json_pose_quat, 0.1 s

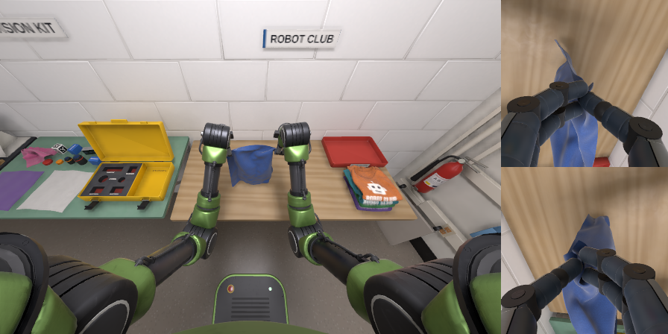R 631 -127 308, 25 8 -97, -97 9 -24, 0, tips 0 -11 146, 12 4 148, -12 4 148. L 625 102 308, 25 -6 -97, 96 16 24, 0, tips 0 4 144, 12 -5 146, -12 -7 146. Base. Head 0 52. Camera 110 0 856, 61 0 -79, 0 -100 0
{"right": {"position": [0.631, -0.127, 0.308], "rotation": [0.120, -0.671, 0.729, -0.056], "gripper": 0.000, "thumb": [0.000, -0.011, 0.146], "index": [0.012, 0.004, 0.148], "middle": [-0.012, 0.004, 0.148]}, "left": {"position": [0.625, 0.102, 0.308], "rotation": [0.115, 0.646, 0.752, 0.061], "gripper": 0.000, "thumb": [0.000, 0.004, 0.144], "index": [0.012, -0.005, 0.146], "middle": [-0.012, -0.007, 0.146]}, "base": [0.000, 0.000, 0.000], "head": [0.001, 0.908]}

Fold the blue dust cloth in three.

{"right": {"position": [0.647, -0.116, 0.310], "rotation": [0.116, -0.663, 0.737, -0.054], "thumb": [0.000, 0.009, 0.136], "index": [0.012, -0.013, 0.140], "middle": [-0.012, -0.013, 0.140]}, "left": {"position": [0.641, 0.120, 0.310], "rotation": [0.116, 0.642, 0.756, 0.057], "thumb": [0.000, -0.012, 0.136], "index": [0.012, 0.006, 0.140], "middle": [-0.012, 0.005, 0.140]}, "head": [0.001, 0.909]}
